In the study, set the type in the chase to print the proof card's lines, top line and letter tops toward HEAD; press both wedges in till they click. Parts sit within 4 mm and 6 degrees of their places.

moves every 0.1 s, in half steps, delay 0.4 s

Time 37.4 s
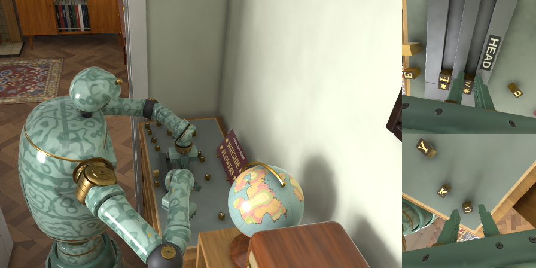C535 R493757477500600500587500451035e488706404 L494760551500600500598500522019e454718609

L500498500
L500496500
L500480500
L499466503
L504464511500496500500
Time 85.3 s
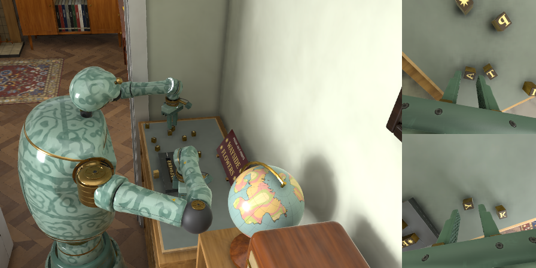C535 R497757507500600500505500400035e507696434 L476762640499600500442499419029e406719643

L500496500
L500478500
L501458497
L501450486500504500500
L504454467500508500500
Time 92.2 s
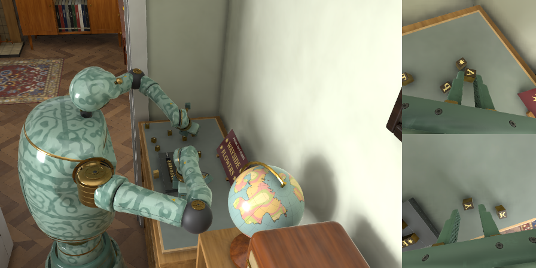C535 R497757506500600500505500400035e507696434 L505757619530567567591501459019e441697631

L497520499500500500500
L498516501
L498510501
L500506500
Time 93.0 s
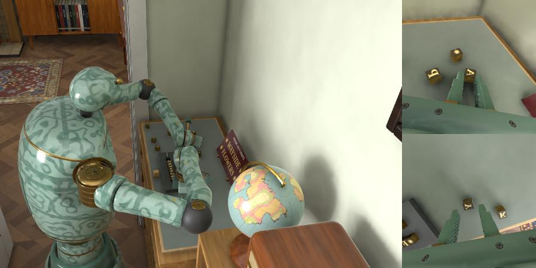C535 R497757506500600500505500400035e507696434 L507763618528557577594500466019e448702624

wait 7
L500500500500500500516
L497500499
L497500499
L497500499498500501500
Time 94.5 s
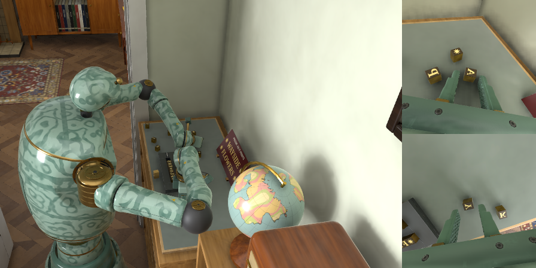C535 R497757506500600500505500400035e507696434 L507764618528557577594500466035e448703624

L499480503479500508500
L500490504461500516500
L501490506445500520500
L502488503431500524500
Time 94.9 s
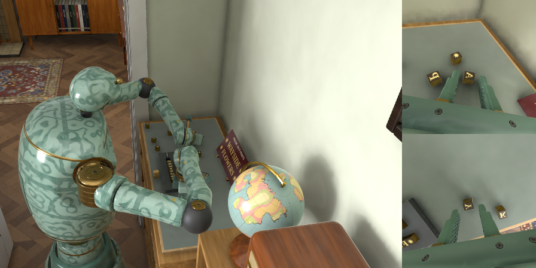C535 R497757506500600500505500400035e507696434 L507758618528558577594500466035e447699626

L502490503426500527500
L501492502427500526500
L500496500436500521500
L500500500455500514500
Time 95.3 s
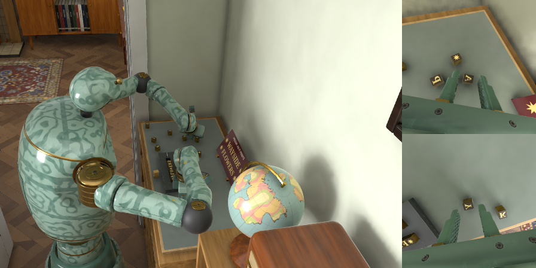C535 R497757506500600500505500400035e507696434 L507756619519582554594501466035e439696632

L500502500473502509500
L499502498489502504500
L498500501497500502500
hold
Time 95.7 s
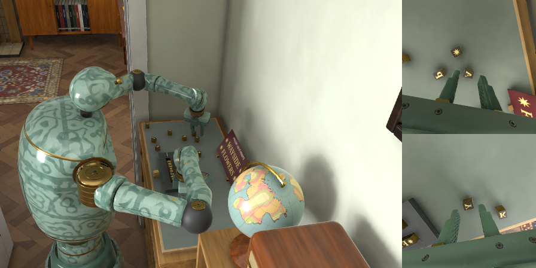C535 R497757507500600500505500400035e507696434 L508755619503600508594500467035e437697634

hold
L499510503
L500522504
L500530504
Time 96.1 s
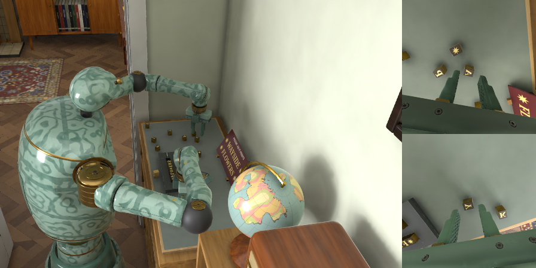C535 R497757506500600500505500400035e507696434 L508755619500600500594500466035e437698634

L499528503
L498520501500498500500
L498512501500498500473
hold
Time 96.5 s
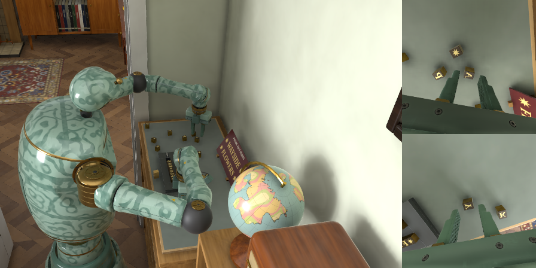C535 R497757507500600500505500400035e507696434 L508759620500600500594500466035e437700633

hold
hold
L499496498
L499478498
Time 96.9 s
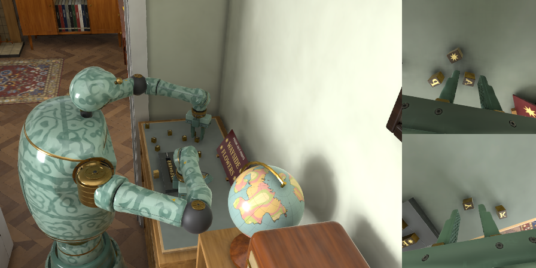C535 R497757507500600500505500400035e507696434 L508763621499600500594500467019e437702633

L499458498
L496450489502498499500
L492454470500494500500
L485468442500486500500
L480480414500478500500
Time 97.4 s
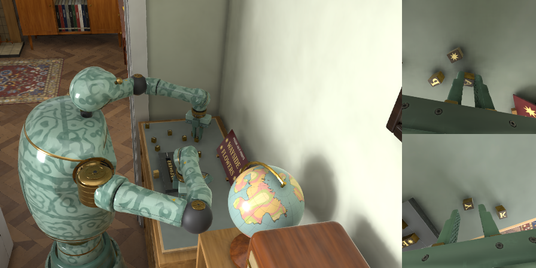C535 R497757507500600500505500400035e507696434 L508760620500600500594500467019e437700634

L474490392500474500500
L470496381498472501500
L471500378498470501500
L470500376499470503500
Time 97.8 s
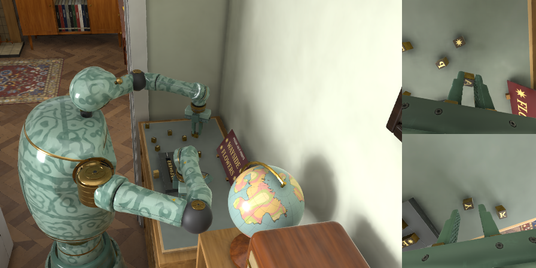C535 R497757507500600500505500400035e507696434 L506752612500600500597500474019e437695634

L470498376499470503500
L469498379498470501500
L471498387500472500500
L475500401498476501500
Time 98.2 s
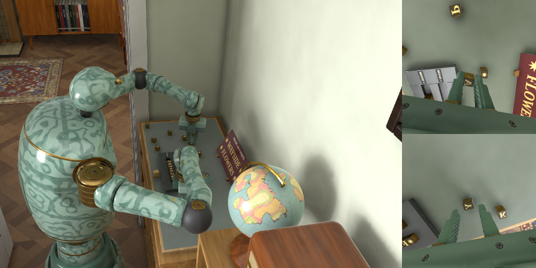C535 R497757507500600500505500400035e507696434 L500751587500600501600500495019e444692629

L483504427498482501500
L488508456499490498500
L494504482499496498500
L497500495
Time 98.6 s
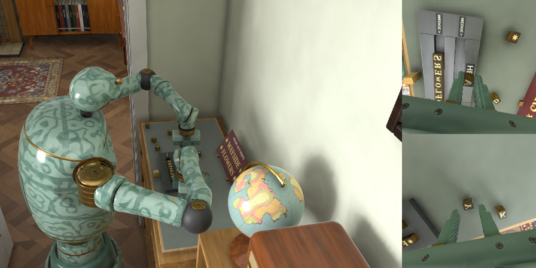C535 R497757506500600500505500400035e507696434 L495751563500600501599500515019e453688618

hold
hold
L500510500
L501520502
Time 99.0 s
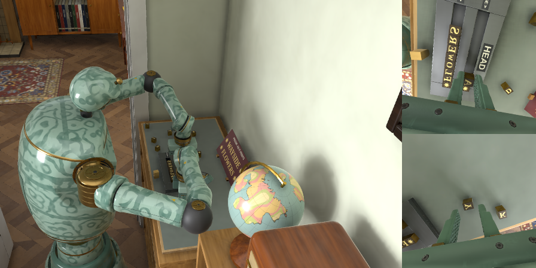C535 R497757507500600500505500400035e507696434 L493752554500600500598500522019e455687615

L501524502
L500522500500498500500
L497520499
L499516498
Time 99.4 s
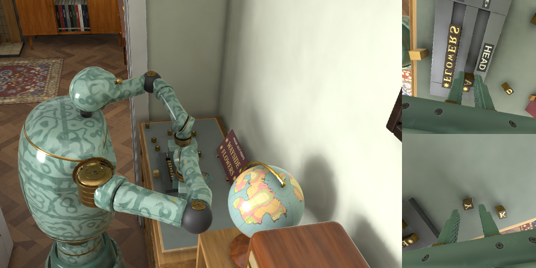C535 R497757506500600500505500400035e507696434 L493755554500600500598500522019e455689615

L501510497
L500506496
hold
hold
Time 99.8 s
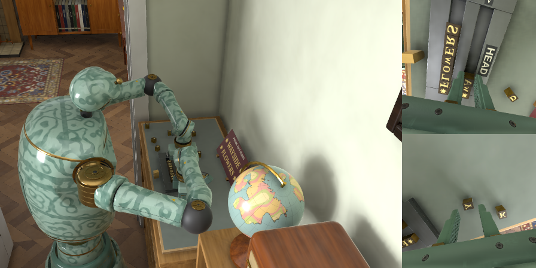C535 R497757506500600500505500400035e507696434 L493759554500600500597500523019e456692615

hold
L500500500500500500510
hold
hold
hold
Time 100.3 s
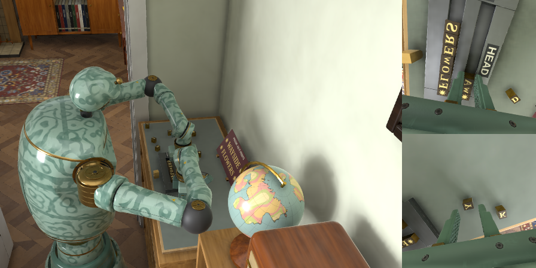C535 R497757506500600500505500400035e507696434 L493760554500600500597500523019e456693614

L497488499
L497472499
L502464503500506500500
L506468510500516500500
L512480525500532500506
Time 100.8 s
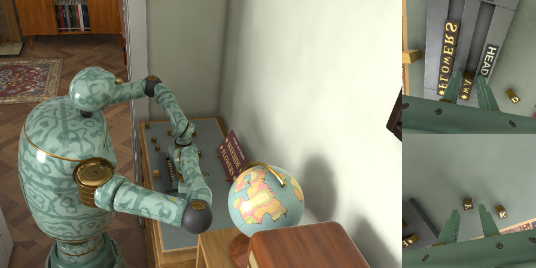C535 R497757506500600500505500400035e507696434 L493760554500600500597500523029e456692614

L520490542500552500500
L527498554500570500500
L530500564500584500500
L533500569499590498500
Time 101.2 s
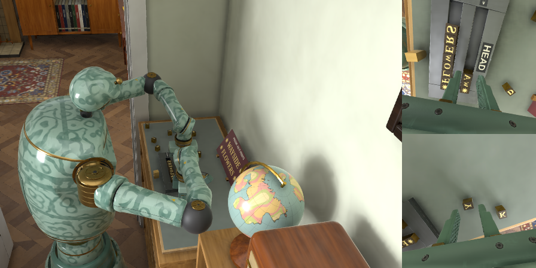C535 R497757506500600500505500400035e507696434 L494754555500600500599500515029e455689616

L536500569499592498500
L536500569501592497500
L535498568502590499500
L532502567502588499500
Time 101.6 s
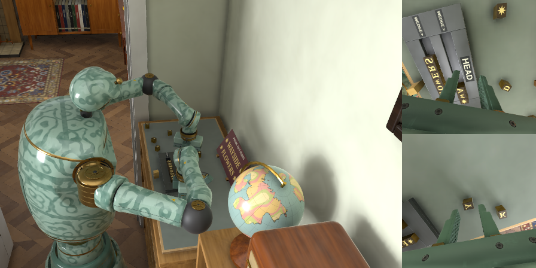C535 R497757506500600500505500400035e507696434 L500753567499600500593501463035e451696621

L530508559501580497500
L523512547501564497500
L516510532502544499500
L507504517500524500500
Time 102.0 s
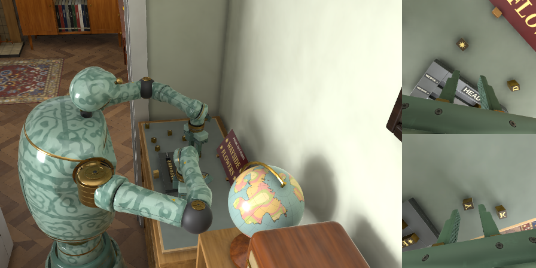C535 R497757506500600500505500400035e507696434 L507753582499600500550500413035e448702623

L503500505500510500500
hold
hold
hold
